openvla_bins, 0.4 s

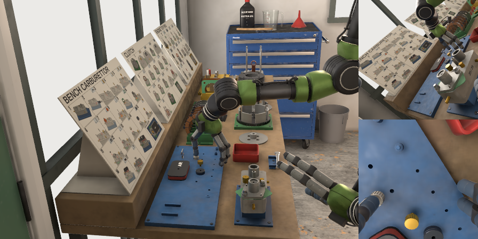R 98 118 1262, 5 93 37, 77 20 -61, 90, tips 0 -55 145, 12 52 147, -12 53 147. L 261 127 842, -57 -33 75, 55 53 64, 126, tips 0 75 145, 12 -74 147, -12 -74 147. Base. Camera 608, -6 -93 -37

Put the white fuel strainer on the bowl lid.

129 127 129 128 128 128 181 128 129 128 128 128 128 128 128 128 128 128 128 128 128 128 255 128 128 128 128 128 128 128 128 128 128 128 128
